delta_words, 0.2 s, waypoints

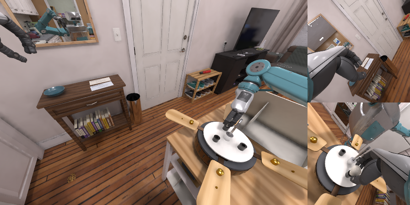R 344 351 305, -1 100 0, -72 -1 -69, 36, tips 15 21 125, 21 72 125, 4 72 125. L -388 80 334, -1 94 34, 5 34 -94, 26, tips 15 -26 124, 21 -68 125, 5 -68 125. Base. Head 0 39. Camera 545, 0 63 78, 100 0 0

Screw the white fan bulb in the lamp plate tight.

R right 1 ccw 1 tipright 1 open 1t500500500i500500500m500500500 L up 1 close 1t500500500i500499500m500501500 B500500500 E500500
